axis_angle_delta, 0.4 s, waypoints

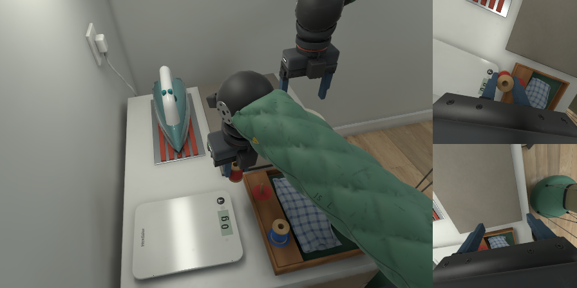R 587 -235 149, 0 0 -100, -100 -1 0, 90. L 788 -87 105, 4 -20 -98, -99 -16 -1, 30. Base. Camera 867 287 566, -8 -70 -71, -98 18 -6

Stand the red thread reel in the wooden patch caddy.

right position: 0.0 0.0 0.0
left position: -5.4 2.2 -0.4; rotation: 0.06 0.96 -0.26 0.5; gripper: 2.4
base: 0.0 0.0 0.0
